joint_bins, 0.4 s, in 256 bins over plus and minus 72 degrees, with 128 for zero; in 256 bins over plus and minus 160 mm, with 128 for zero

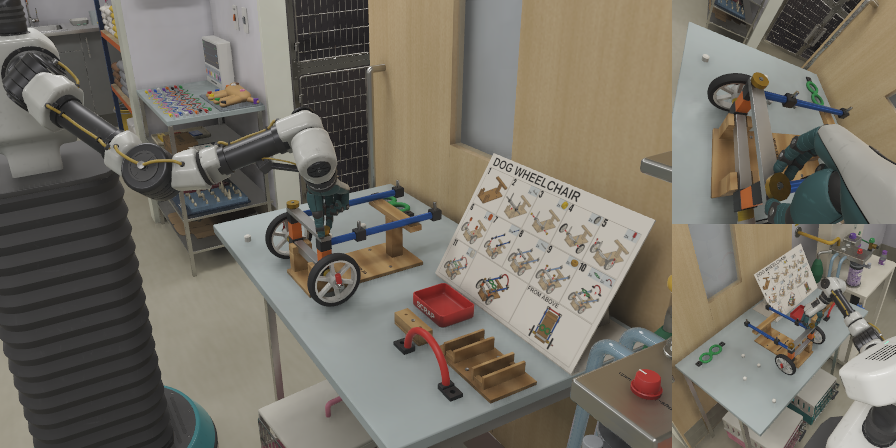R joints 40 49 61 73 -97 -69, 480 -522 170, 0 0 -100, 58 82 0, 27, tips 15 26 125, 23 68 125, 6 68 125, -10 40 66, -21 39 60. Torso joints 436. Base. Camera 0 -1630 734, 38 82 -42, 90 -44 -5

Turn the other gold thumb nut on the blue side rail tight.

105 138 154 134 154 169 51 129 134 126 128 126 127 127 126 127 128 128 128 129 128 127 128 128 128 128
